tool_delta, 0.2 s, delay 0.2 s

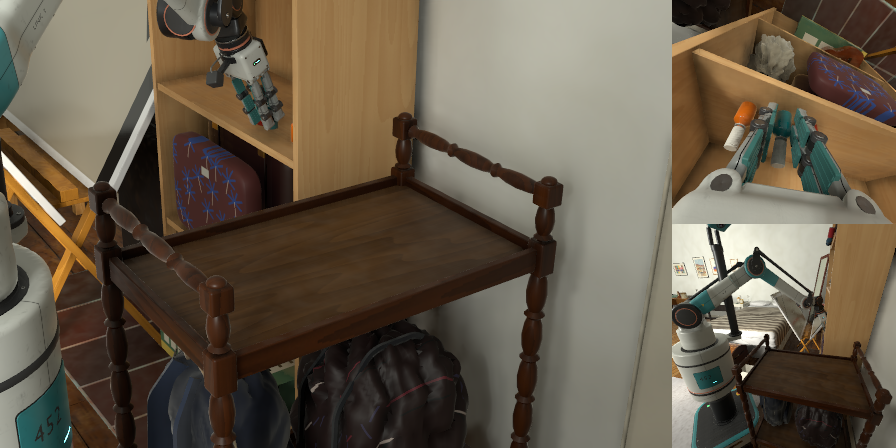R -129 625 1801, 29 91 29, -70 0 71, 27. Camera 1420, 0 43 90, 100 -1 0

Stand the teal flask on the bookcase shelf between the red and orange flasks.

R490500523500499500473
